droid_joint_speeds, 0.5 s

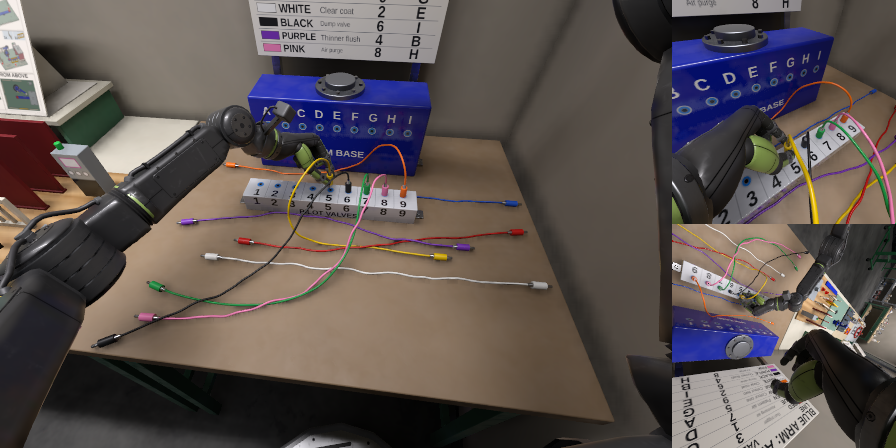R joints 124 14 -77 28 105 -96 -120, 634 -161 475, 80 -2 -60, -39 75 -54, 15, tips 15 26 124, 15 68 125, 6 44 74, -10 40 66, -21 39 60. L joints 72 13 -66 58 91 -53 15, 605 -65 81, -30 -52 -80, -87 50 0, 1, tips 15 -35 124, 16 -58 126, 7 -45 63, -10 -43 56, -22 -42 51. Torso joints 388. Base. Head -8 49. Camera 102 -11 504, 65 -9 -75, -14 -99 0

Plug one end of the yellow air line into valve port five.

[0.00, 0.00, 0.00, 0.00, 0.00, 0.00, 0.00, 0.85, 0.000, 0.000, 0.000, 0.000, 0.000, 0.000, 0.000, 0.000, 0.000, 0.000, 0.000, 0.000, 0.000, 0.000, 0.000, -0.02, 0.00, -0.02, 0.01, -0.04, 0.03, 0.00, 1.00, 0.000, 0.000, 0.000, 0.000, 0.000, 0.000, 0.000, 0.000, 0.000, 0.000, 0.000, 0.000, 0.000, 0.000, 0.000, 0.000, 0.000, 0.000, 0.000, 0.00, 0.00]
